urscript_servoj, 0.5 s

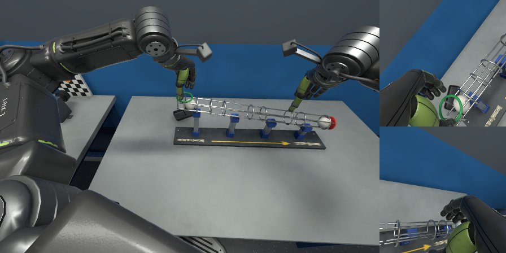R joints 102 33 -89 97 -118 85 -102, 575 -126 1085, 6 3 -100, 97 -23 5, 66, tips 15 6 124, 21 87 126, 4 87 125, -12 88 122, -27 90 109. L joints 101 57 -80 120 72 -86 61, 470 213 1092, 0 0 -100, -100 1 0, 51, tips 15 -13 124, 21 -80 126, 4 -80 126, -12 -79 122, -27 -82 109. Torso joints 420. Base. Camera 95 33 1386, 60 27 -75, 40 -91 0
servoj([1.7865, 0.5781, -1.5532, 1.6854, -2.0508, 1.4836, -1.7789]) # right
rq_move(79) # right
set_thumb([0.015, 0.006, 0.124]) # right
set_index([0.021, 0.087, 0.126]) # right
set_middle([0.004, 0.087, 0.125]) # right
set_ring([-0.012, 0.088, 0.122]) # right
set_little([-0.027, 0.090, 0.109]) # right
servoj([1.7617, 1.0036, -1.4025, 2.0901, 1.2553, -1.4971, 1.0637]) # left
rq_move(118) # left
set_thumb([0.015, -0.013, 0.124]) # left
set_index([0.021, -0.080, 0.126]) # left
set_middle([0.004, -0.080, 0.126]) # left
set_ring([-0.012, -0.079, 0.122]) # left
set_little([-0.027, -0.082, 0.109]) # left
set_torso([0.420])
set_base([0.000, 0.000, 0.0000])

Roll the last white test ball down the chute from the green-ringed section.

servoj([1.7888, 0.5777, -1.5519, 1.6849, -2.0487, 1.4857, -1.7800]) # right
set_thumb([0.015, 0.005, 0.124]) # right
set_ring([-0.013, 0.088, 0.121]) # right
servoj([1.8725, 1.1285, -1.3717, 2.0567, 1.3379, -1.6147, 1.0344]) # left
rq_move(121) # left
set_thumb([0.015, -0.014, 0.124]) # left
set_ring([-0.012, -0.080, 0.122]) # left
set_little([-0.028, -0.082, 0.109]) # left
set_torso([0.419])
set_base([0.000, 0.000, 0.0003])
